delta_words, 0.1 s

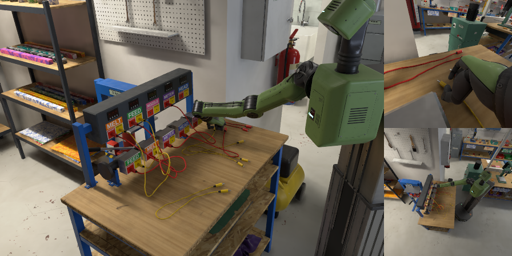R 103 840 1559, -6 91 42, 99 0 14, 8, tips 18 30 106, 18 64 106, 7 43 73, -10 40 65. Base. Camera 855, -2 47 88, 100 3 0

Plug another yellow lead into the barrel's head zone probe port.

R left 4 down 13 away 2 tipnear 2 ccw 2 open 2t500499500i500501501m500500501r500500500 B500500500
